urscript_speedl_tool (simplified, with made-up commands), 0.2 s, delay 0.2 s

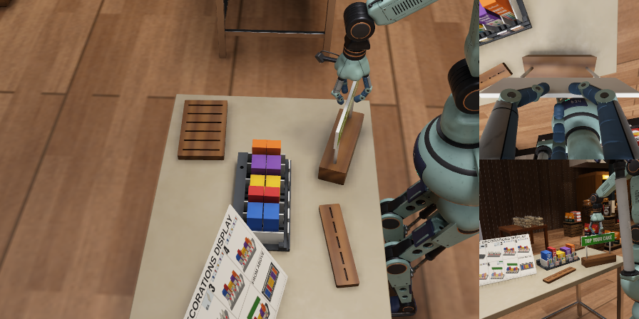R 280 1152 1239, 0 100 0, 76 0 65, 36, tips 0 -26 147, 22 13 147, -22 13 146. Base. Camera 1389, -2 75 66, 100 2 0

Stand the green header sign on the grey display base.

speedl(in_tool([-0.002, 0.000, 0.040, 0.00, 0.00, 0.00]), a=5)
rq_move(191)
set_thumb([0.000, 0.000, 0.000])
set_index([0.000, 0.000, 0.000])
set_middle([0.000, 0.000, 0.000])
set_base([0.000, 0.000, 0.00])
